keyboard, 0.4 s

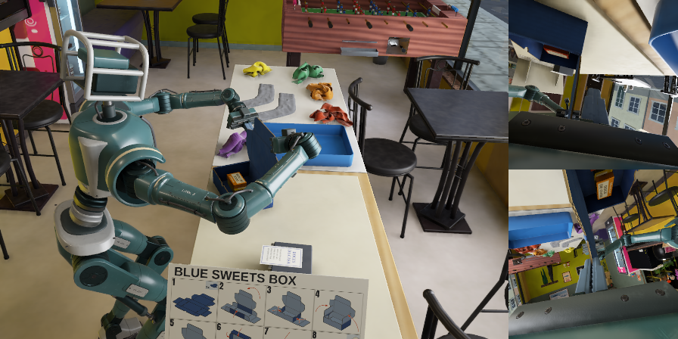R 90 706 1275, -37 41 83, -92 -6 -38, 2. L 23 812 1500, 46 42 -78, 86 1 51, 0. Base. Camera 964, 2 54 84, 100 -3 0

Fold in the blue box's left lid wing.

R> x1 L> a36 r1 s22
